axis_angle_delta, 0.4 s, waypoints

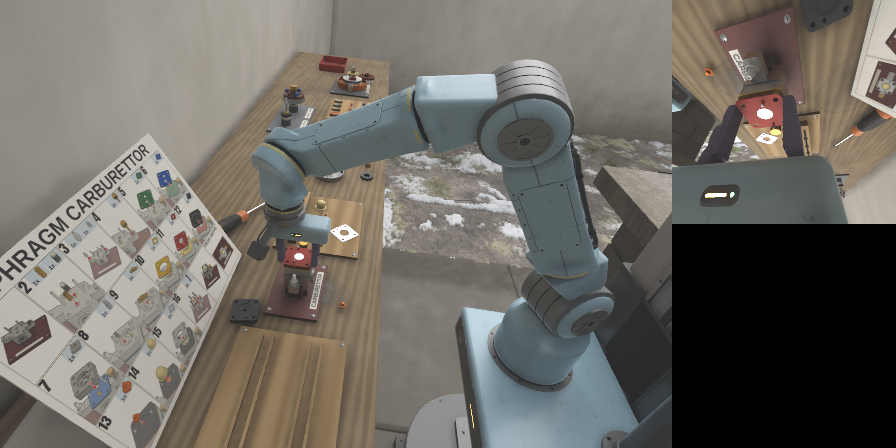R 573 17 98, 0 -1 -100, 100 1 0, 50. Camera 450 539 579, 5 -80 -60, -99 -13 8

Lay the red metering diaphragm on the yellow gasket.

position: 0.0 0.0 -0.3; gripper: 4.7
